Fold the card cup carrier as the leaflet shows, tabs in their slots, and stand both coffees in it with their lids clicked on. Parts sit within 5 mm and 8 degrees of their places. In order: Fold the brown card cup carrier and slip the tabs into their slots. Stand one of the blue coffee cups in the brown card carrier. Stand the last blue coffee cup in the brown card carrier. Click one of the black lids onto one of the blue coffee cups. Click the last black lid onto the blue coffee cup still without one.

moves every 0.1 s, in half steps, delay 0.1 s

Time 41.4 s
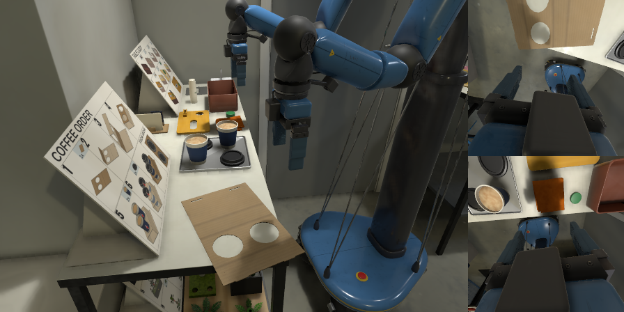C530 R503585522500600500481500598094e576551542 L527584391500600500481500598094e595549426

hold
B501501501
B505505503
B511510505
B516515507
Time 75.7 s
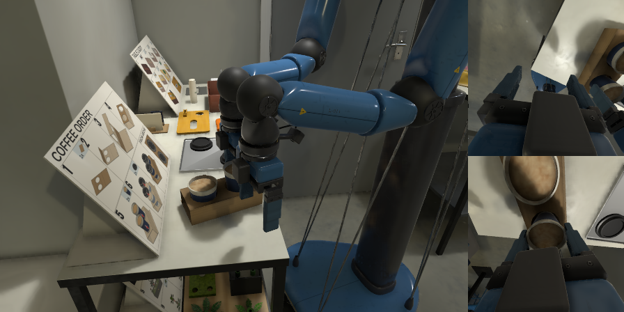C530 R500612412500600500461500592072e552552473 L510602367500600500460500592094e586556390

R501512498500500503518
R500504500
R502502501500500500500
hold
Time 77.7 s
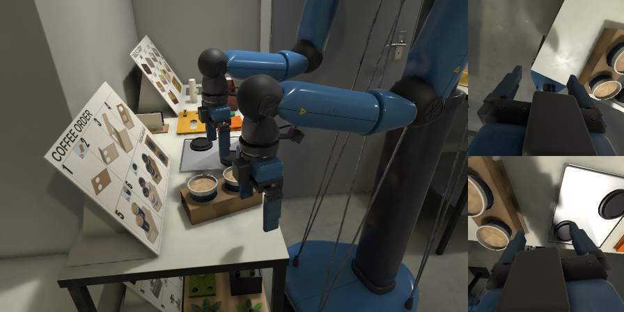C530 R486607443500600500461500592090e554556485 L510602367500600500460500592094e586556390

R460518590
R460516590
R461516591
R460516590
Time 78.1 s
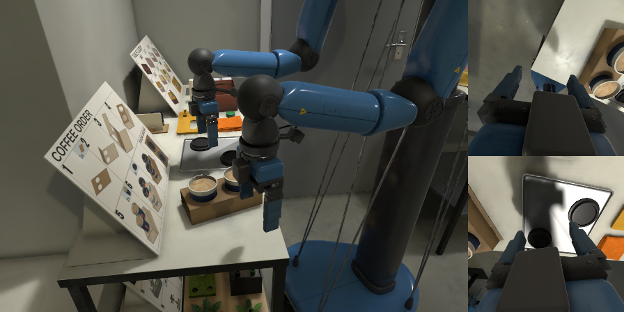C530 R477611464500600500460500592090e553556490 L510602367500600500460500592094e586556390

R459516587
R464514581
R473510560
R484506538
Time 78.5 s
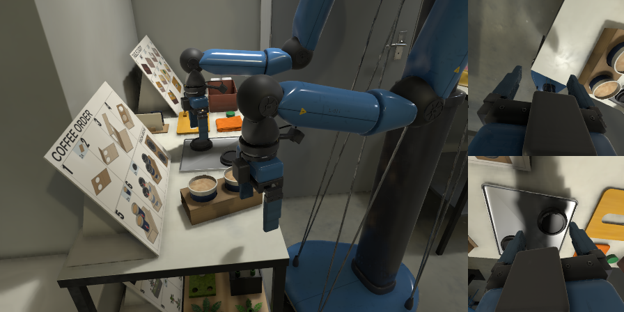C530 R469614482500600500461500592090e548555494 L510602367500600500460500592094e586556390

R492502517
hold
R500498500
hold
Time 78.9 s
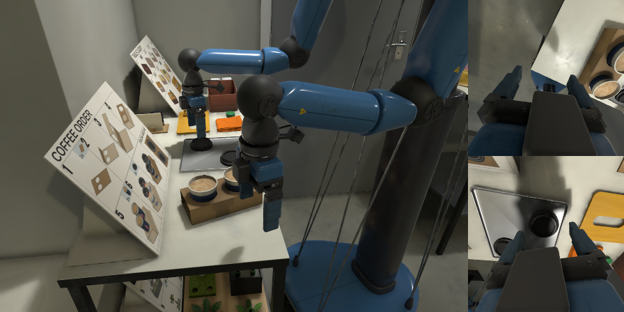C530 R467615485500600500461500592090e547555495 L510602367500600500460500592094e586556390

R502502501
R506514499
R510530497
R512542497
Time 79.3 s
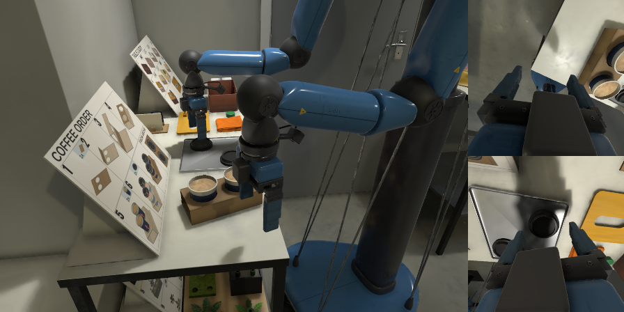C530 R468617485500600500461500592090e547555495 L510602367500600500460500592094e586556390

R512544497498500499500
R510534497
R503520500
hold
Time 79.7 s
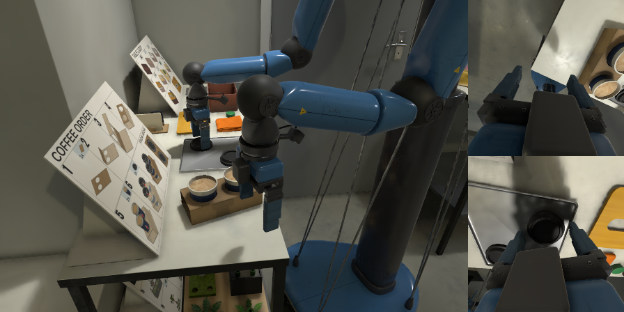C530 R470626485500600500461500592090e548555495 L510602367500600500460500592094e586556390

hold
R500500500500500500470
hold
hold
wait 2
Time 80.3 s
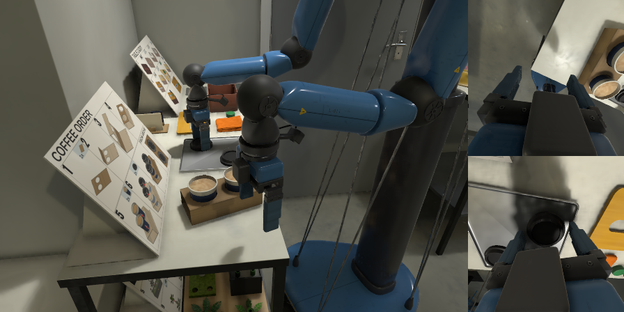C530 R470626485500600500461500592083e548555495 L510602367500600500460500592094e586556390

hold
hold
hold
R502488494
R503476482500500500490
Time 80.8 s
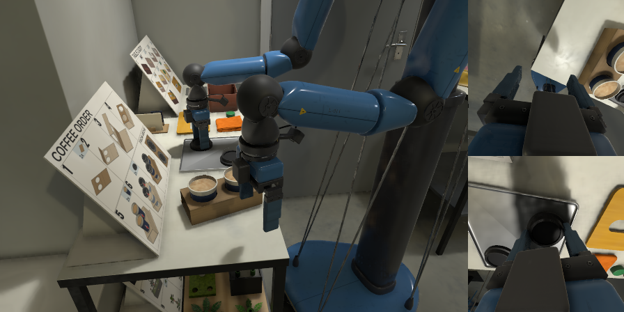C530 R470626485500600500461500592068e548555495 L510602367500600500460500592094e586556390

R504466458
R508462433
R509462414
R511466403
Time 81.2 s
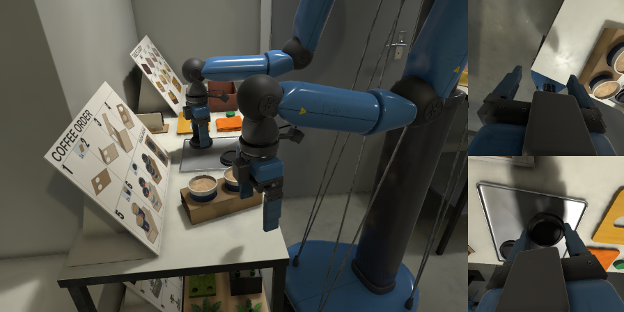C530 R471620476500600500461500592068e549555493 L510602367500600500460500592094e586556390

R512468398500500500500
R512470398
R512470398
R513470400
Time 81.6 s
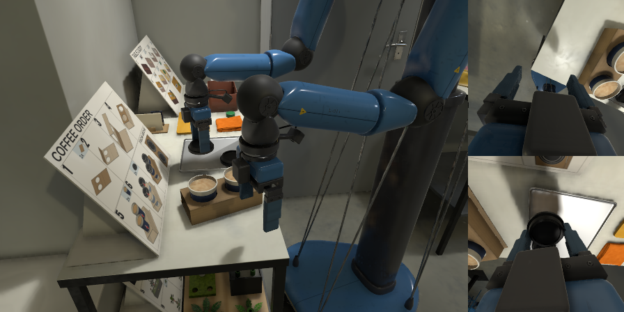C530 R473612454500600501461499592068e547554486 L510602367500600500460500592094e586556390

R512468398
R512468398
R512470398
R510474397
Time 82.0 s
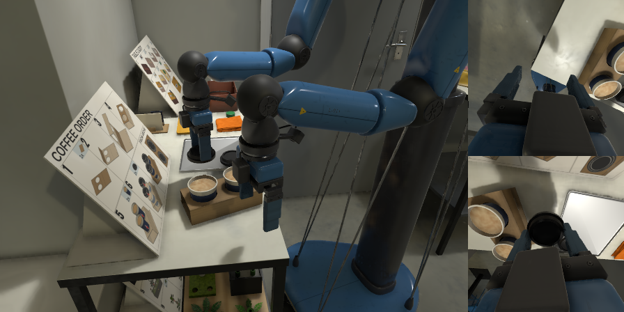C530 R476606431500600501461499592068e542550476 L510602367500600500460500592094e586556390

R510476400
R512478408
R509484432
R505488456
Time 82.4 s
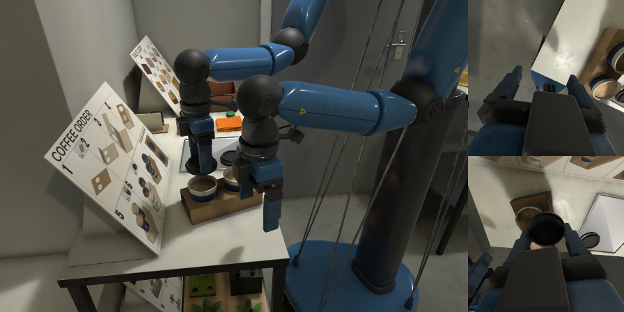C530 R479600407500600501461499592068e536542461 L510602367500600500460500592094e586556390

R503494480
hold
hold
hold
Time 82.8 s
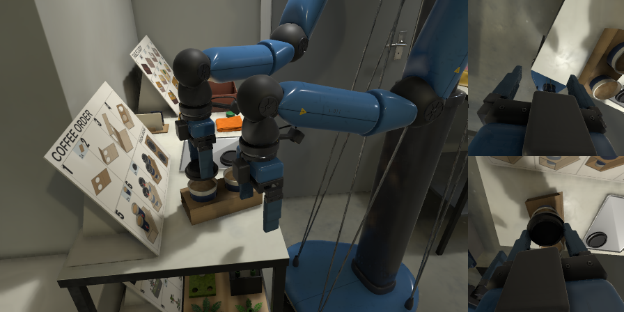C530 R480599403500600500461500592068e536541460 L510602367500600500460500592094e586556390

R500516500
R500534500500502500500
R500536500
R500528500
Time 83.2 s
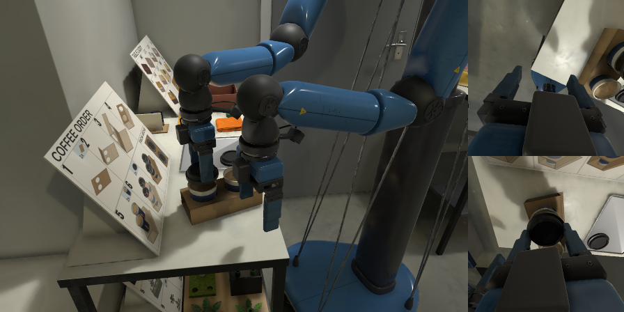C530 R480603403500600500461500592068e535541460 L510602367500600500460500592094e586556390

R500522500
R500518500
R502514501
R500512500
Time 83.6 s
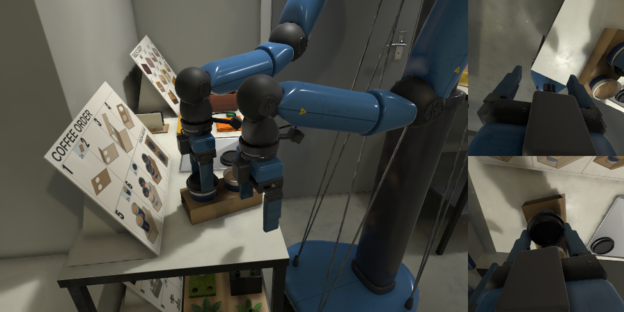C530 R479608403500600500461500592068e535540459 L510602367500600500460500592094e586556390

hold
hold
R502506501
R502502501
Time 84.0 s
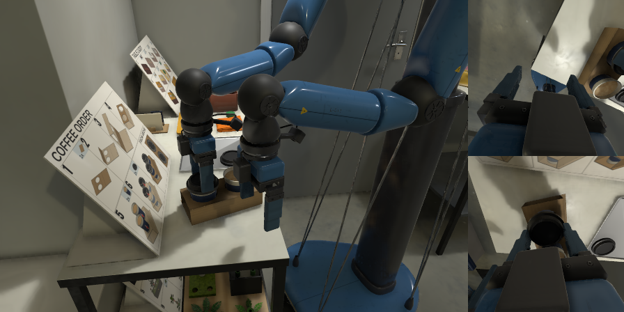C530 R479609402500600500461500592068e535540459 L510602367499600500460500592094e586556390

hold
R502500501
hold
hold
R502500501500500500516
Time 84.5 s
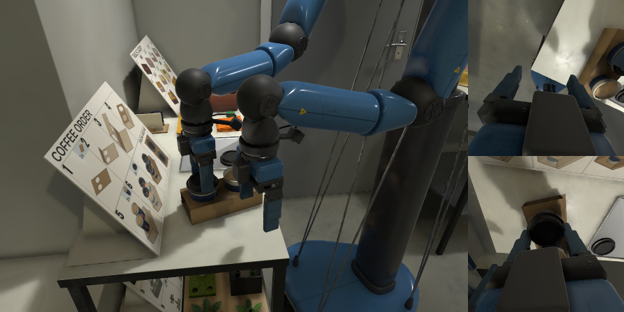C530 R479608402500600500461500592068e535540459 L510602367500600500460500592094e586556390

hold
hold
hold
R500498500
